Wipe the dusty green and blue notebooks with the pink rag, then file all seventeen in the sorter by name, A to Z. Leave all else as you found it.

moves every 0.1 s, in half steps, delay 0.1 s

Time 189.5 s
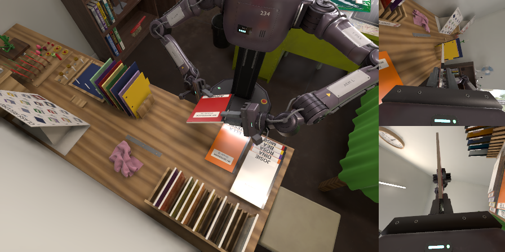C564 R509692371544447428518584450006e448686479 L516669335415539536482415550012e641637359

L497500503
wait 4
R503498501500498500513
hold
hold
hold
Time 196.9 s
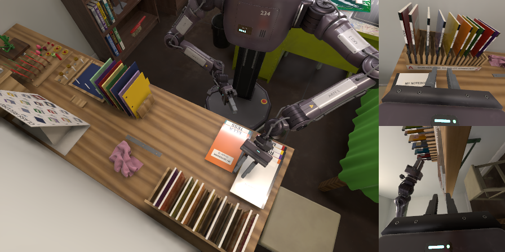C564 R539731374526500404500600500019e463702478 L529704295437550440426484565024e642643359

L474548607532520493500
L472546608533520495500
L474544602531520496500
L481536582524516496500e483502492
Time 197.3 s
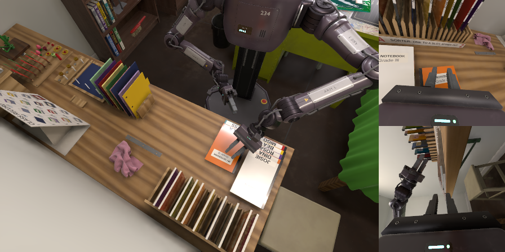C564 R539731374526500404500600500019e463702478 L524714318432564464435471570024e640644359

L486524560518512497500
L492510532
L498502512
hold
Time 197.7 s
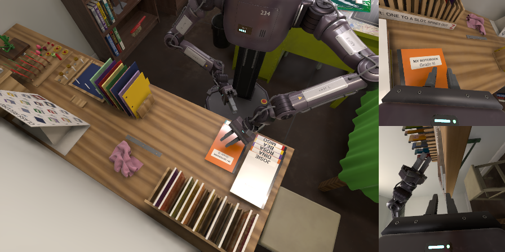C564 R539731374526500404500600500019e463702478 L521719329432569476439464571024e638644358

hold
R502498495 L504528498
R506500482 L506556498502500499500
R509502470 L504550500
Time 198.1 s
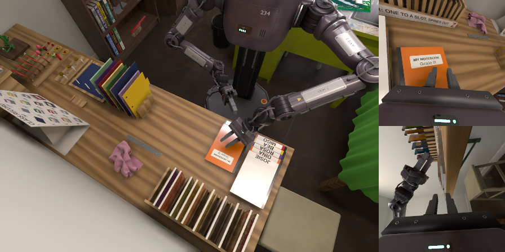C564 R540731373526500403500600500019e464702477 L522724329432569477439464571024e638645358

R511502465 L503524503
R508500473 L510508519
R507500482 L521506539
R505500491 L534506559
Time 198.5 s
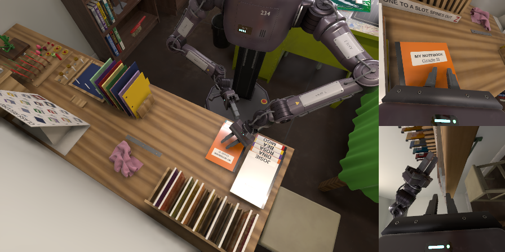C564 R542732366526500404500600500019e467705473 L524728332431569476439464571024e640649359

R501498497500500500480 L542506573e542498517
R499498498 L539506566e535496516
R500498496 L527506549501500497500
R500500496 L514506529
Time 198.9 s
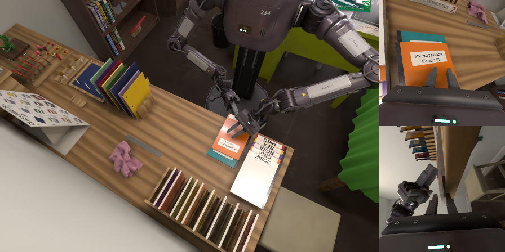C564 R542732365526500404500600500019e467705472 L531728343431569476439464571024e647648362

hold
hold
R500496500
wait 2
R500484500 L504478505504500500500
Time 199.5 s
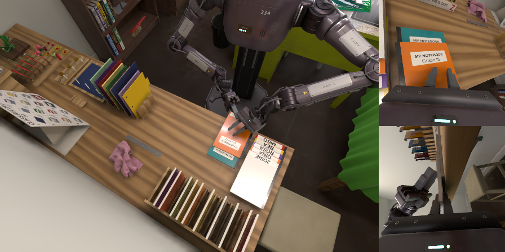C564 R542732364526500404500600500006e467705472 L532728345432569476439464571024e648648362

R498470501 L506446499507502501500
R494456502496500500500e480488493 L511424480515508504500
R489442505491498499500 L516422465525512507500
R475440507486494497500 L511420459525510509500
